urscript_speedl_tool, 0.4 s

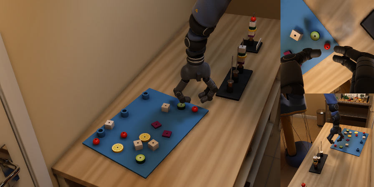R 147 833 1093, 0 100 0, 99 0 14, 33, tips 0 -28 159, 15 27 160, -15 27 160. Base. Camera 897, -5 58 81, 100 8 0

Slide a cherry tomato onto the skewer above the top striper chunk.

speedl(in_tool([-0.002, -0.005, 0.109, 0.00, 0.00, 0.00]), a=5)
rq_move(200)
set_thumb([0.000, 0.000, 0.000])
set_index([0.000, 0.000, 0.000])
set_middle([0.000, 0.000, 0.000])
set_base([0.000, 0.000, 0.000])
